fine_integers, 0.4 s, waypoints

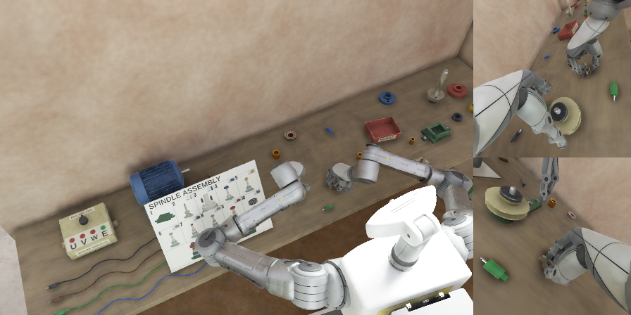R 550 -98 17, 0 0 -100, 95 30 0, 14, tips 16 36 134, 26 69 136, 7 65 134, -11 46 60. L 565 72 90, 0 0 -100, -76 65 0, 104, tips 9 10 133, 25 -112 135, 6 -113 135, -11 -113 131. Camera -292 502 1518, 59 -14 -80, -29 -96 -5
54959,-9820,1712,-18594,-25301,-30,1447,1621,3600,13355,2584,6879,13622,680,6456,13359,-1105,4626,6025,56471,7249,8963,13122,-28520,26,10370,877,992,13309,2489,-11245,13485,648,-11258,13531,-1136,-11316,13132

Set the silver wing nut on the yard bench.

54945,-9831,1989,-18594,-25302,-28,1934,1562,3243,13352,2577,7219,13535,682,6856,13360,-1103,4600,6000,56380,7194,4684,13121,-28524,35,10370,877,986,13311,2493,-11249,13484,648,-11251,13532,-1139,-11315,13132
